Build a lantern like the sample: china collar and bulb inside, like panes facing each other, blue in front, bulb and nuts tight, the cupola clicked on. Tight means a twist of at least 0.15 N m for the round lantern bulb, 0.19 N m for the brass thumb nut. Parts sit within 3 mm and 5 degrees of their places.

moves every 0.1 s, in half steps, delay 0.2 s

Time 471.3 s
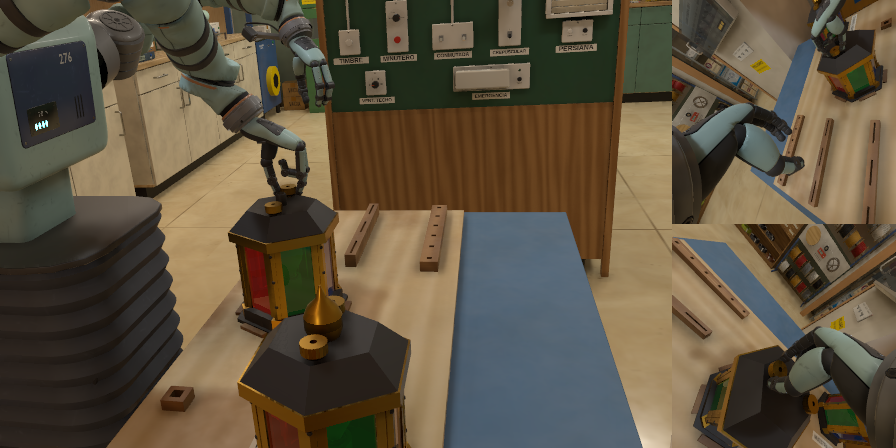C520 R476571487500600499598500481012t511522605i513555606m505538558e442488429 L485550555500600500435500576034t513484604i520438605m506438605e417496623

Rt494498500i506502500
Rt487502500i511498500
Rt485506500i514494500
Rt490508500i510492500
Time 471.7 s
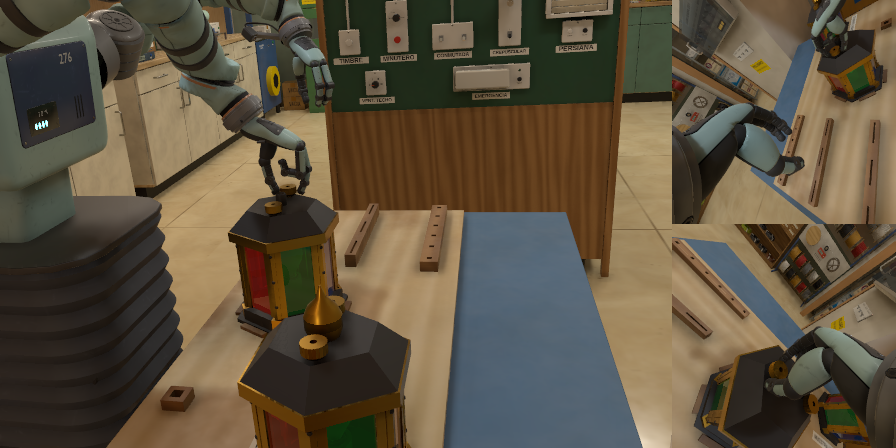C520 R476571488500600499598500481018t512519604i514559605m505538558e442488430 L485550555500600500435500576034t513484604i520438605m506438605e417496623

Rt498508500i503492499
Rt504509500i496491499
Rt507509499i494491498
Rt507505500i495494499
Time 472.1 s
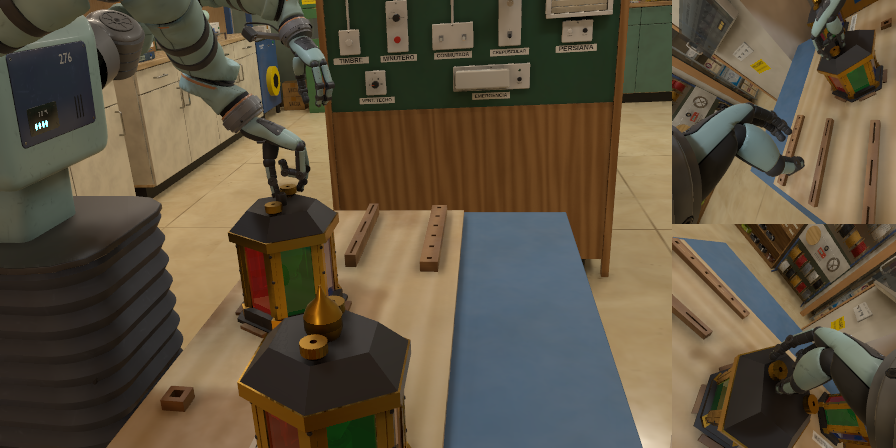C520 R476571487500600499598500480007t498526604i527552605m505538558e442488429 L485550555500600500435500576034t513484604i520438605m506438605e417496622

Rt508504499i496495498
Ri495496498
Rt509504499i495496498
Rt509505499i494496498
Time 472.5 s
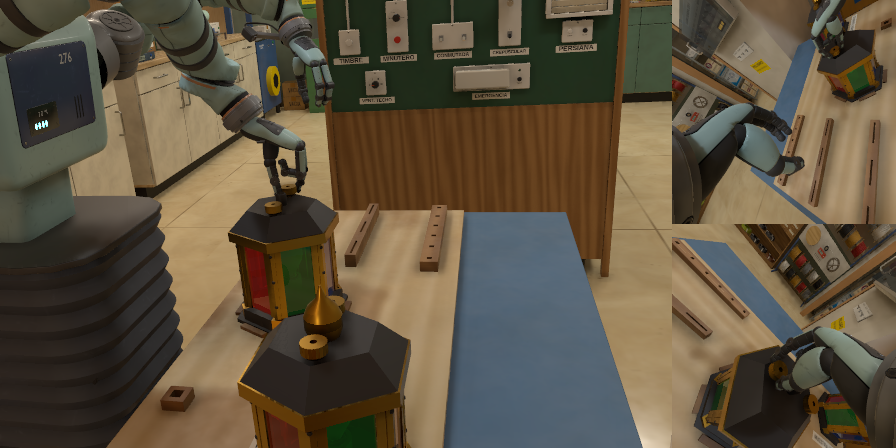C520 R476571487500600499598500481004t501527604i524550606m505538558e442488429 L485550555500600500435500576034t513484604i520438605m506438605e417496623

Rt509506498i494495497
Rt509506498i494494498
Rt509507498
hold
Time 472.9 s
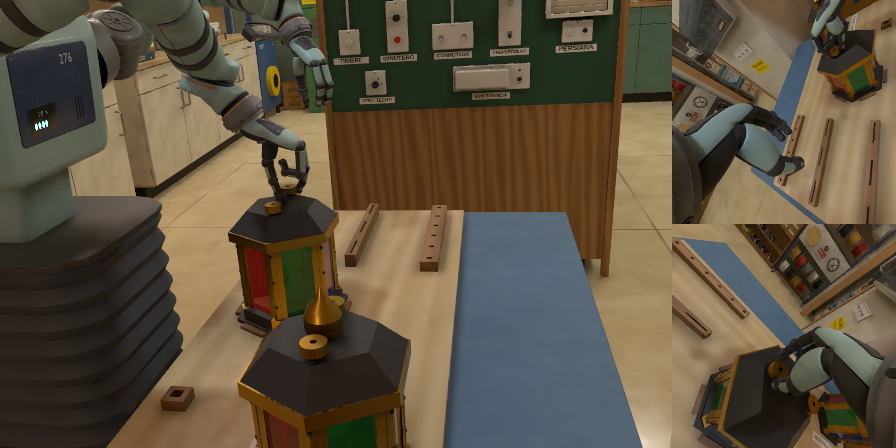C520 R476571487500600499598500481009t506524605i518554606m505538558e442488429 L485550555500600500435500576034t513484604i520438605m506438605e417496623

Rt504499500i499501500
Rt502496500i498504500
Rt501495500i499505500
Rt497497500i503503500
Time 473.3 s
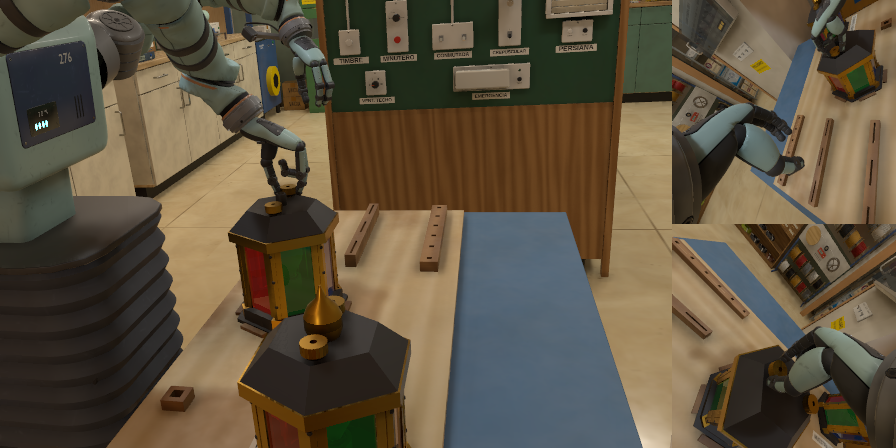C520 R476571487500600499598500481011t513523605i513555606m505538558e442488429 L485550555500600500435500576034t513484604i520438605m506438605e417496622

R498498498t490500500i509500500
Rt485505500i513495500
Rt486507500i512493500
Rt494508499i506493499
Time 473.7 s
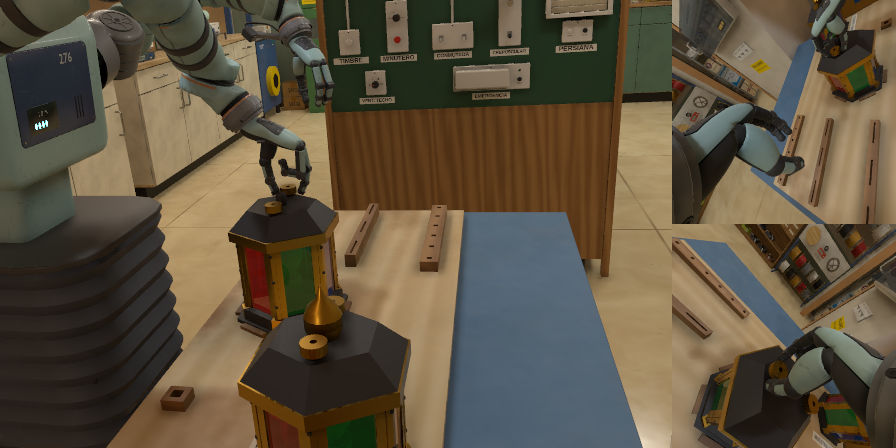C520 R476571487500600499598500481017t510519605i516559606m505538558e442488430 L485550555500600500435500576034t513484604i520438605m506438605e417496623

Rt502509499i499492498
Rt507510499i495491498
Rt508505500i495493499
Ri496495499
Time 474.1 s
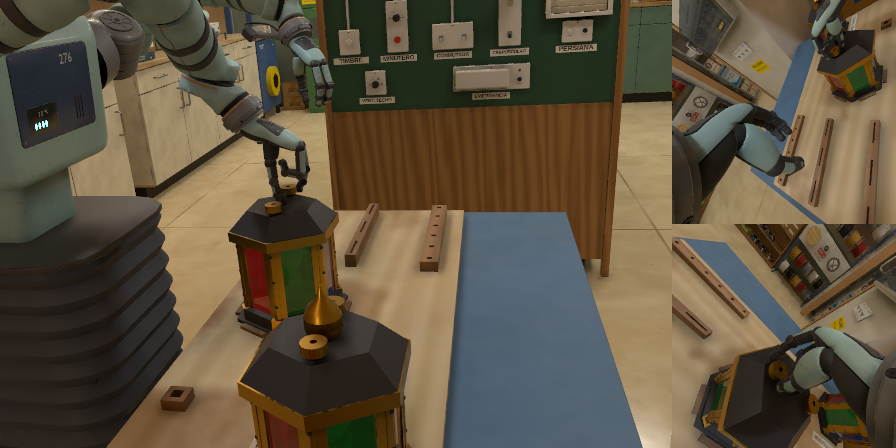C520 R476571487500600499598500480004t499528604i526551605m505538558e442488430 L485550555500600500435500576034t513484604i520438605m506438605e417496622

Rt508503499i496496498
Rt508504499i495496498
Rt509504499i494496498
Rt510505499i494496498
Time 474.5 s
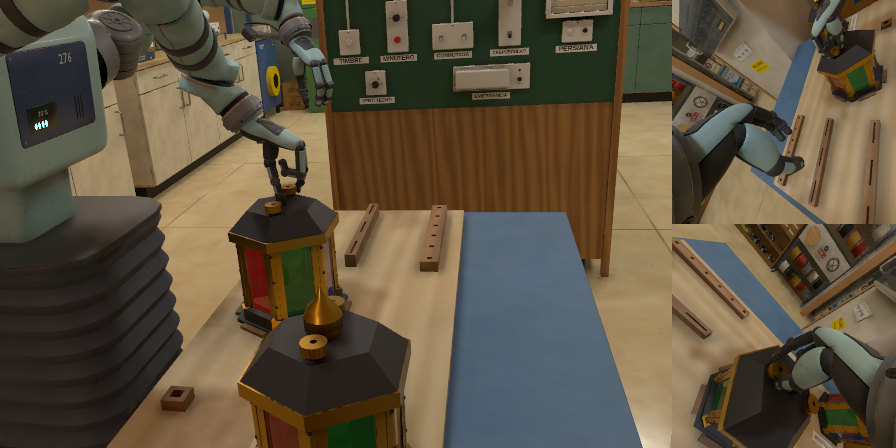C520 R476571487500600499598500481004t501528604i523550605m505538558e442488430 L485550555500600500435500576034t513484604i520438605m506438605e417496622

Rt510505498i494495498
Rt510506498i495494498
hold
Rt505500500i498501500
